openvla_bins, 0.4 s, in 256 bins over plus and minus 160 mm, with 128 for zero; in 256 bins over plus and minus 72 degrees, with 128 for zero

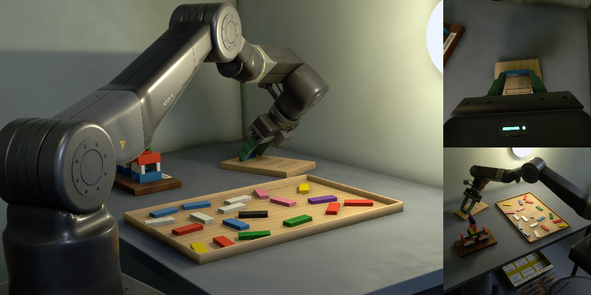R 70 11 1688, -50 62 61, 66 -19 73, 51. Camera 1194, -5 -98 -20

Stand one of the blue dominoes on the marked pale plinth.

127 128 128 128 128 127 153
